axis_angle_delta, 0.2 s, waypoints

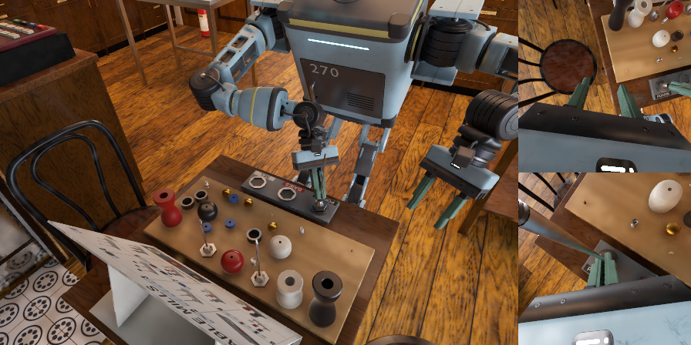R 442 98 825, 40 40 -82, 71 -70 0, 4. L 501 338 947, 43 -20 -88, -43 -90 -1, 50. Base. Camera 1007 301 1430, -61 -43 -66, -54 84 -5

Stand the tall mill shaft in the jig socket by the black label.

right position: 0.1 0.0 -0.9; rotation: 0.24 -0.06 0.97 0.4; gripper: 0.0
left position: 0.0 0.0 0.0
base: 0.0 0.0 0.0
